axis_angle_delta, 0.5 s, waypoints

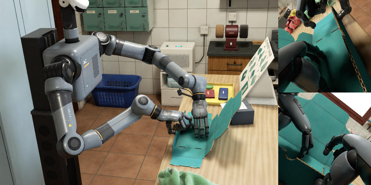R 556 -83 905, 41 8 -91, 91 -1 41, 36, tips 17 11 114, 27 82 115, 6 44 75, -13 40 67. L 612 26 857, 3 -1 -100, -22 98 -2, 89, tips 17 5 124, 28 -99 125, 6 -101 124, -17 -99 121. Base. Camera 747 -1454 1688, -24 89 -39, 97 24 -5

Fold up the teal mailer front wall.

right position: -2.4 0.1 -0.9; rotation: -0.10 -0.72 -0.68 1.7; gripper: 3.6; thumb: 0.0 -0.1 0.1; index: 0.0 0.0 0.0; middle: 0.0 0.0 0.0; ring: 0.0 0.0 0.0
left position: -0.1 0.3 -1.9; rotation: 0.39 0.83 -0.40 1.4; gripper: 7.4; thumb: 0.0 -0.4 0.1; index: 0.0 0.3 0.1; middle: 0.0 0.3 0.1; ring: -0.1 -0.1 0.0
base: 0.0 0.0 0.0
